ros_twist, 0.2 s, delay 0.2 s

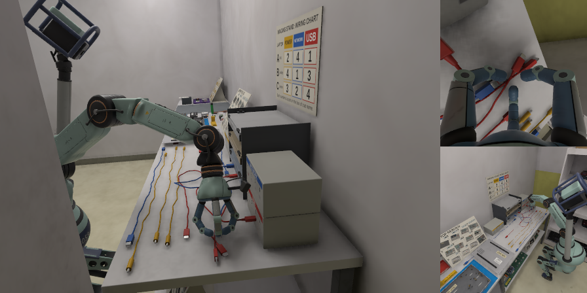R 565 -405 26, 0 -50 -87, -87 -43 25, 26, tips 0 -21 132, 18 11 132, -18 10 133. Base. Camera 536 -974 448, 8 95 -31, 99 -10 -6

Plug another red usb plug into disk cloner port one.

twist: {linear: {x: -0.029, y: 0.058, z: 0.038}, angular: {x: 0.31, y: 0.00, z: -0.07}}
gripper: {position: 0.017}
thumb: {thumb_x: 0.000, thumb_y: 0.000, thumb_z: 0.000}
index: {index_x: -0.007, index_y: -0.002, index_z: -0.005}
middle: {middle_x: 0.007, middle_y: -0.002, middle_z: -0.005}
cmd_vel: {linear: {x: 0.000, y: 0.000}, angular: {z: 0.00}}
